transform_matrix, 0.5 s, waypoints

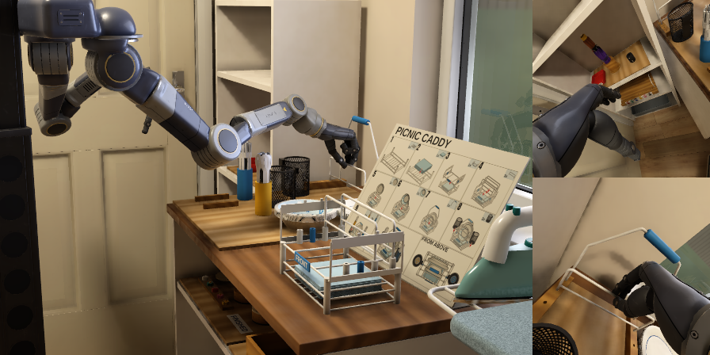R 766 -175 105, 33 -7 -94, 92 -20 34, 0, tips 15 38 124, 24 53 126, 7 53 125, -10 40 62, -21 40 56. L 405 221 176, 0 0 -100, -100 0 0, 96, tips 15 12 123, 21 -106 124, 4 -106 125, -13 -107 122, -28 -104 102. Base. Camera -526 -1711 530, 54 81 -23, 83 -55 0
right matrix: 0.216 0.918 0.334 0.766 0.976 -0.204 -0.072 -0.175 0.002 0.342 -0.940 0.105; gripper: 0.000; thumb: 0.015 0.038 0.124; index: 0.024 0.053 0.126; middle: 0.007 0.053 0.125; ring: -0.010 0.040 0.062; little: -0.021 0.040 0.056
left matrix: 0.001 -1.000 -0.002 0.405 -1.000 -0.001 -0.001 0.221 0.001 0.002 -1.000 0.176; gripper: 0.096; thumb: 0.015 0.012 0.123; index: 0.021 -0.106 0.124; middle: 0.004 -0.106 0.125; ring: -0.013 -0.107 0.122; little: -0.028 -0.104 0.102
base: 0.000 0.000 0.000

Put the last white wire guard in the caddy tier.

right matrix: 0.215 0.917 0.335 0.755 0.977 -0.203 -0.072 -0.183 0.002 0.343 -0.939 0.154; thumb: 0.016 0.050 0.120; index: 0.022 0.045 0.123; middle: 0.006 0.049 0.123; ring: -0.010 0.041 0.057; little: -0.021 0.041 0.052
left matrix: 0.001 -1.000 -0.001 0.405 -1.000 -0.001 0.000 0.222 0.000 0.001 -1.000 0.176
